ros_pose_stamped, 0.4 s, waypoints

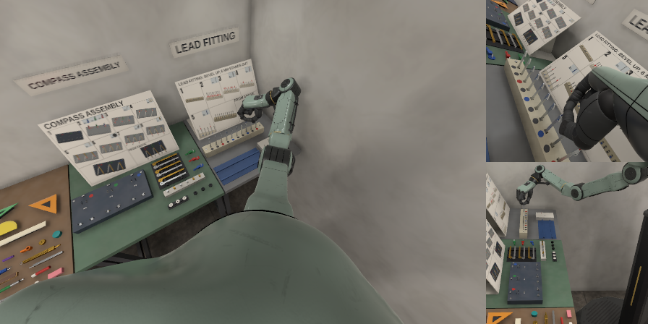R 751 165 912, -1 24 -97, 7 97 23, 0, tips 22 50 128, 26 62 129, 8 54 76, -14 52 68. Base. Head 14 56. Camera 97 17 1532, 54 14 -83, 25 -97 0
pose: {position: {x: 0.7506, y: 0.1651, z: 0.9117}, orientation: {x: -0.033, y: -0.992, z: -0.118, w: 0.011}}
gripper: {position: 0.0000}
thumb: {thumb_x: 0.0220, thumb_y: 0.0500, thumb_z: 0.1280}
index: {index_x: 0.0256, index_y: 0.0621, index_z: 0.1294}
middle: {middle_x: 0.0084, middle_y: 0.0545, middle_z: 0.0760}
ring: {ring_x: -0.0136, ring_y: 0.0522, ring_z: 0.0676}
base: {forward: 0.0000, left: 0.0000, turn_left: 0.000}
head: {pan: 0.250, tilt: 0.980}

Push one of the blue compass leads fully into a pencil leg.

pose: {position: {x: 0.7478, y: 0.1696, z: 0.9026}, orientation: {x: -0.034, y: -0.993, z: -0.117, w: 0.014}}
gripper: {position: 0.0005}
thumb: {thumb_x: 0.0262, thumb_y: 0.0716, thumb_z: 0.1141}
index: {index_x: 0.0301, index_y: 0.0424, index_z: 0.1152}
middle: {middle_x: 0.0084, middle_y: 0.0546, middle_z: 0.0761}
ring: {ring_x: -0.0136, ring_y: 0.0523, ring_z: 0.0676}
base: {forward: 0.0003, left: 0.0000, turn_left: 0.000}
